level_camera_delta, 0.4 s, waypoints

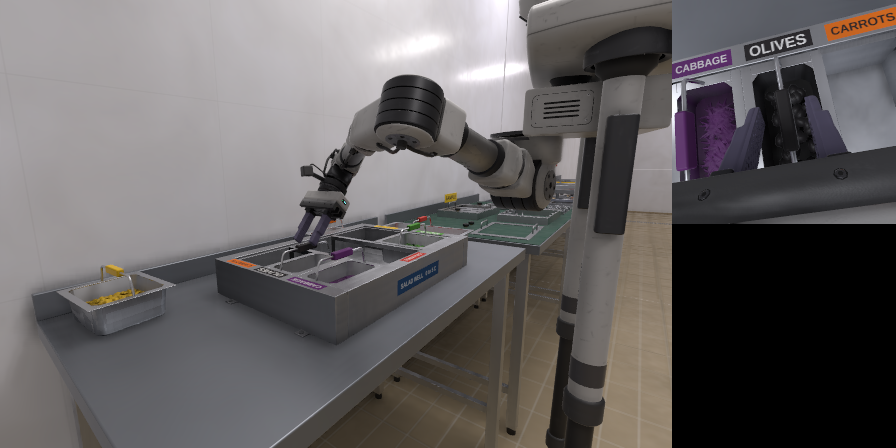R -72 167 770, -44 75 -49, -75 0 66, 40. Base. Camera 312, 0 17 98, 100 2 0

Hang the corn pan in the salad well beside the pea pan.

R505478505500500500500 B500500500
